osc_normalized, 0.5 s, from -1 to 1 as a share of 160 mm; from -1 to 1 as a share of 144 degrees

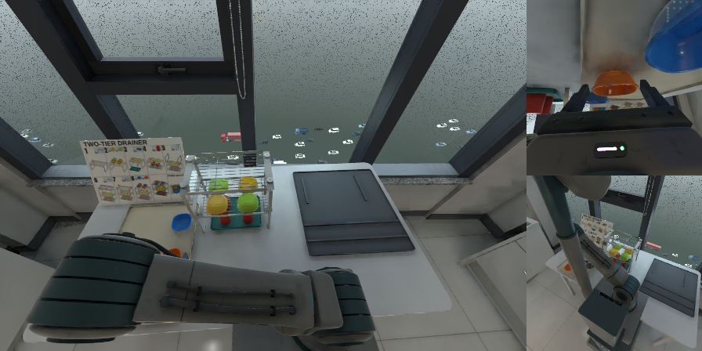R 261 466 38, 64 28 -71, -41 91 -1, 93. Base. Camera 2 146 790, 66 -4 -75, -6 -100 0

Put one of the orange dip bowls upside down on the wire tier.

[0.000, 0.002, -0.002, 0.000, 0.000, 0.000, -0.59, 0.000, 0.000, 0.000]
